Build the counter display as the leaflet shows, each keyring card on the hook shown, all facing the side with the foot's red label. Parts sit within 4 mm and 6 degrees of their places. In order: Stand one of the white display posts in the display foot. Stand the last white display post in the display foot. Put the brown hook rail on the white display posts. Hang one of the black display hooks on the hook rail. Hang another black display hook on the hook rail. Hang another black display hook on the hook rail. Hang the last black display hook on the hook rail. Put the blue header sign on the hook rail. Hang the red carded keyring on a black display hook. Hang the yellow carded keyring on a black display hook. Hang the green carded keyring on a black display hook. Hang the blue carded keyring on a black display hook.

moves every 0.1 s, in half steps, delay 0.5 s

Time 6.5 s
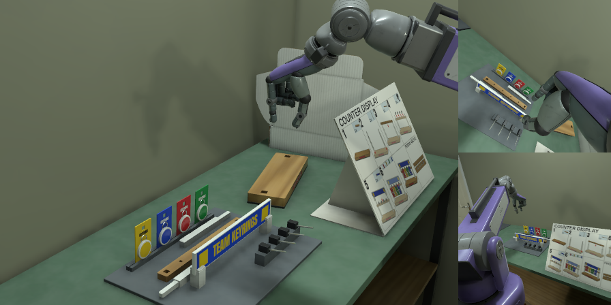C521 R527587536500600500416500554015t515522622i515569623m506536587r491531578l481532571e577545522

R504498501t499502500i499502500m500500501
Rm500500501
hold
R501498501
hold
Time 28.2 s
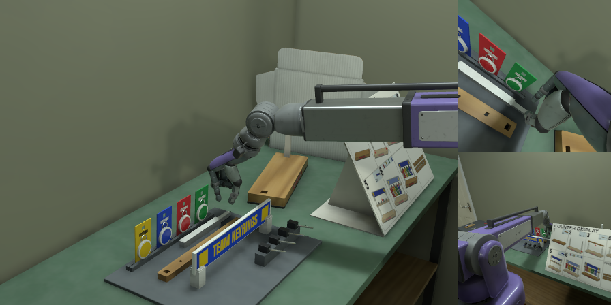C521 R500655587508599494417510555007t515529622i515566623m507537587r491531579l482532570e544598568

Rt500502500i500499500
Rt500505499i500496499m500499498r500499497l501500499
Rm501498496r500499496l501499496
Rt500499500i500502500m500500501r500499500l500500501
Rm500501502r500500501
Ri500503501l500501502
Ri500498500l500501501
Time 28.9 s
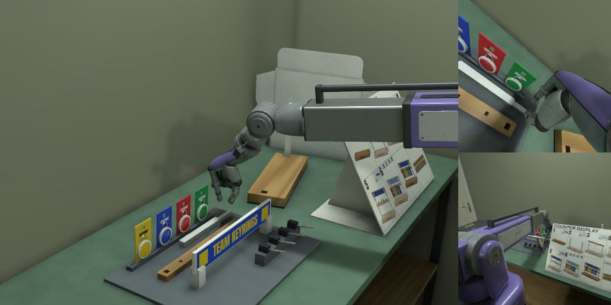C521 R500655587508599494417510555003t515532622i516563622m506536587r491532578l482532570e544598568

Ri499500500
Ri500501500
R503512503
R503528503i500501500
R503538503
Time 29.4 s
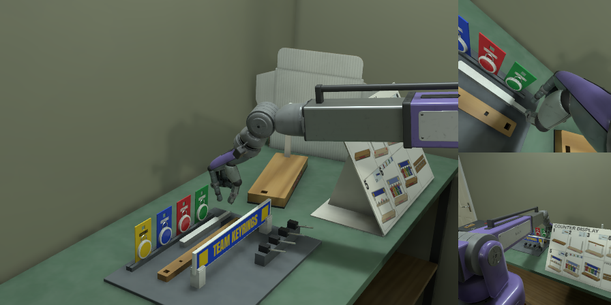C521 R500655587508599494417510555003t515532622i516563622m506536586r491531578l482532570e544598568

R501538501
R501532501
R503524500
hold
R503502500
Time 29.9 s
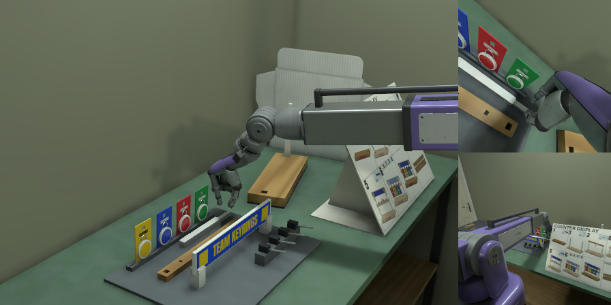C521 R500659587508599494417510555003t515532622i516564622m506536587r491531578l482533570e544601568

hold
hold
hold
hold
hold
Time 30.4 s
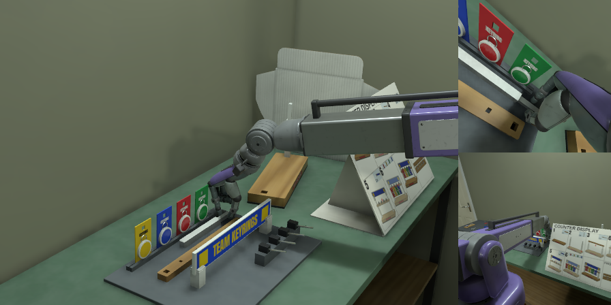C521 R500665587508599494417510555003t515532622i516564622m506536587r491531578l481533570e544607569

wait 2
Rt500501501i500499500
Rt500504500i501495499
Rt500505500
Rt500505500
Rt499504500i499503501
Rt500501499i499507501
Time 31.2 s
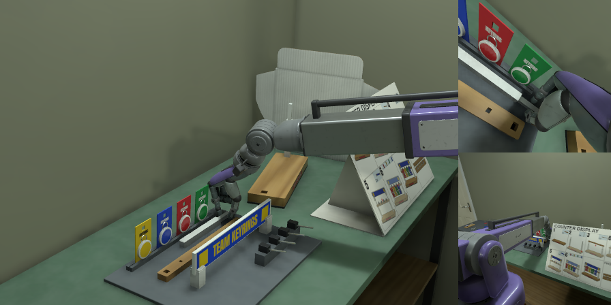C521 R500665587508599494417510555003t515532622i516564622m506536587r491531578l481533570e544607569

Rt501505498i500501500m500499498r500499497l501499499
Rt501507498i501495499m500498496r500499496l501499496
Rm500498496r500499496l502499496
Rm500498496r500499496l502499496
Rm500498496r500499496l501500496
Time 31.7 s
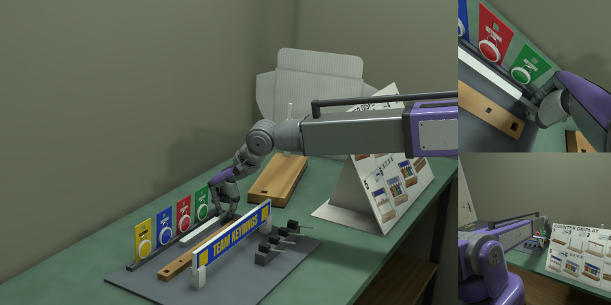C521 R500665587508599494417510555000t515537622i516560622m506536587r491531578l482533570e544607568

Rm501498496r500499496l501500497
Rm501499496r500499496
Rm501499496r500500496l501500499
hold
Rm500499496
